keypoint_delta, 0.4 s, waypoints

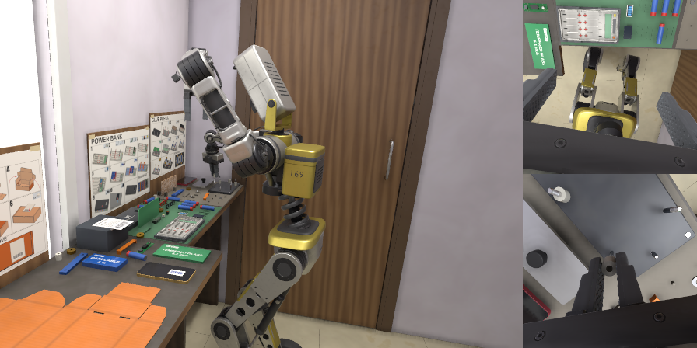R -217 428 1762, 12 98 15, 80 -1 -60, 15. L -230 94 1264, 0 100 0, 37 0 93, 110. Base. Camera 515, 2 23 97, 100 -7 0

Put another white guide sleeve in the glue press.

R499503498504500497495500504 L500500500 B500500500
